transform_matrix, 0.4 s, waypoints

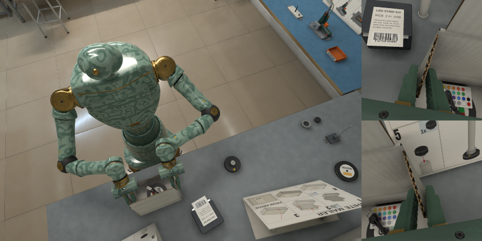R 582 -103 141, 73 5 -68, 7 -100 0, 13. L 580 112 148, 73 -3 -68, -4 -100 -1, 14. Base. Camera 785 121 1206, -45 11 -89, 33 94 -6
right matrix: 0.680 0.065 0.730 0.582 0.045 -0.998 0.047 -0.103 0.732 0.001 -0.682 0.141; gripper: 0.013
left matrix: 0.681 -0.043 0.731 0.580 -0.036 -0.999 -0.026 0.112 0.731 -0.009 -0.682 0.148; gripper: 0.014
base: 0.000 0.000 0.000

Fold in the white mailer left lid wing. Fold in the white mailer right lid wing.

right matrix: 0.681 -0.031 0.731 0.582 -0.021 -1.000 -0.024 -0.097 0.732 0.001 -0.682 0.140
left matrix: 0.683 0.052 0.729 0.579 0.030 -0.999 0.043 0.106 0.730 -0.007 -0.684 0.147; gripper: 0.013
